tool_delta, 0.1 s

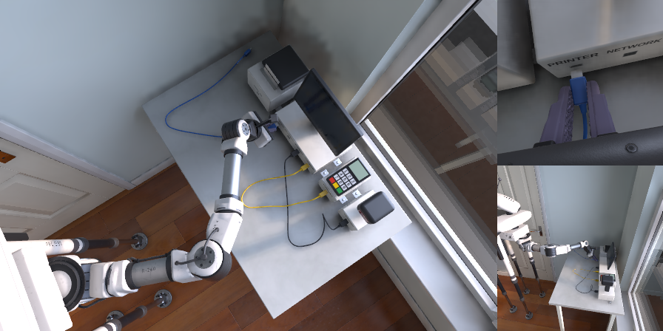R 71 1131 373, 50 81 32, 54 0 -84, 16. Base. Camera 1182, 0 98 21, 100 0 0

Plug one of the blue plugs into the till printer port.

R505500503500500500493
